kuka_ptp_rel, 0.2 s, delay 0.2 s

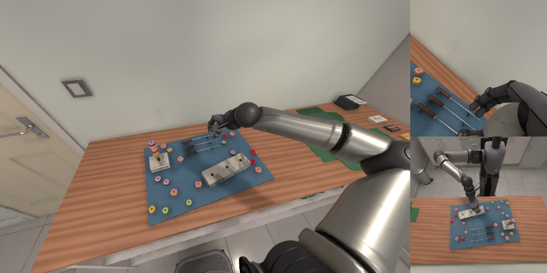R joints 131 65 57 118 81 49 -121, 510 -140 250, 7 26 -96, 99 7 9, 26, tips 13 19 105, 20 58 105, 5 58 105, -8 34 56. Torso joints 822. Base. Camera 129 -21 637, 68 -16 -72, -23 -97 0

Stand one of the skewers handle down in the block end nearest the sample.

PTP_REL {A1 -9.36, A2 -3.57, A3 0.75, A4 -5.74, A5 -9.07, A6 -9.73, A7 6.69}
GRIP(25.2)
